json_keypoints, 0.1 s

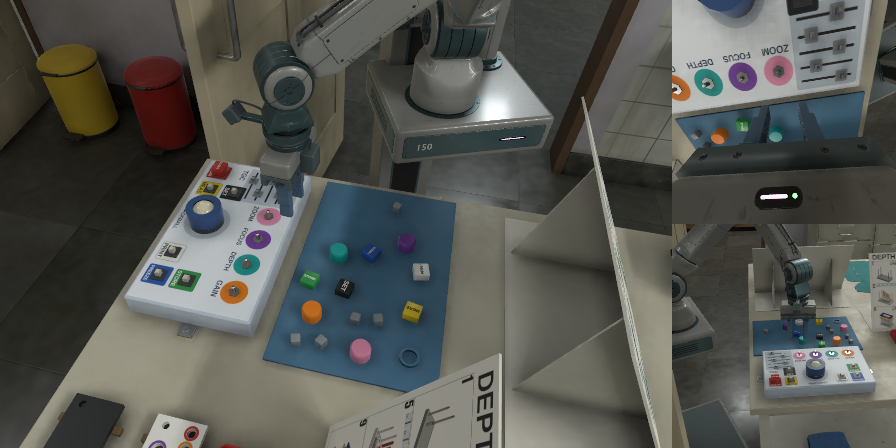R 379 -368 85, 0 0 -100, -89 46 0, 37. Camera 959 -401 645, -67 12 -73, 17 99 1
{"arm": {"points": [378.7, -367.3, 204.8, 404.3, -380.7, 84.8, 353.3, -354.7, 84.7]}}

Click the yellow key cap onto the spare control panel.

{"arm": {"points": [423.4, -331.5, 200.7, 448.8, -345.3, 80.7, 398.3, -318.3, 80.6]}}
